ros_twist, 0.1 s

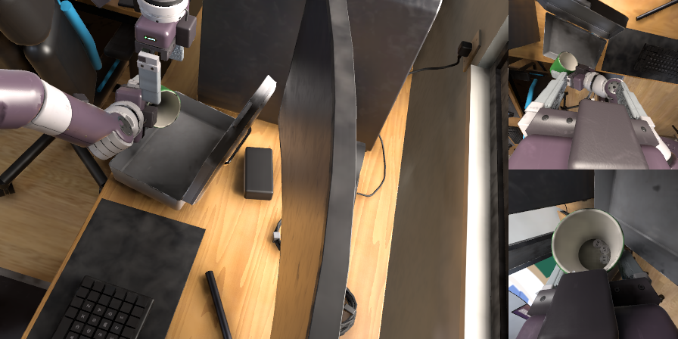R 322 384 877, -8 86 -50, 8 -49 -87, 78. L 405 273 1081, 0 0 -100, 0 -100 0, 94. Camera 634 -323 1695, -6 60 -80, 96 26 13

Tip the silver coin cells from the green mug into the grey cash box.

right_twist: {linear: {x: 0.000, y: 0.000, z: 0.000}, angular: {x: 0.00, y: 0.00, z: 0.00}}
right_gripper: {position: 0.067}
left_twist: {linear: {x: 0.000, y: 0.000, z: 0.000}, angular: {x: 0.00, y: 0.00, z: 0.00}}
left_gripper: {position: 0.094}
